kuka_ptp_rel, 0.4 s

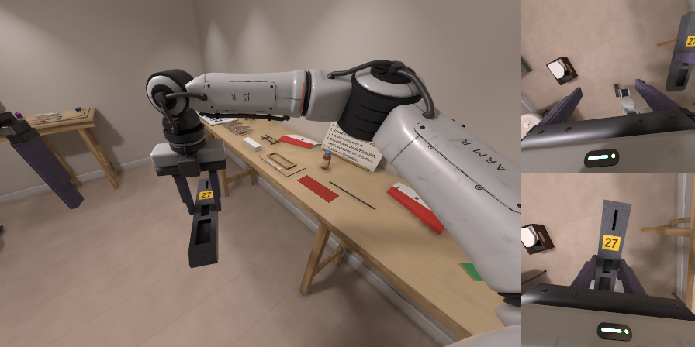R joints 109 8 -98 76 -70 90 -106, 481 2 212, 0 0 -100, -14 -99 0, 52. L joints 142 42 -126 90 -54 94 -143, 455 267 323, 0 0 -100, -1 -100 0, 128. Torso joints 391. Base. Head -19 36. Camera 153 -28 526, 77 -27 -58, -33 -94 0

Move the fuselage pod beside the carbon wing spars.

R: GRIP(50.8)
SET_base({forward 25.1, left -0.5, turn_left -1.18})
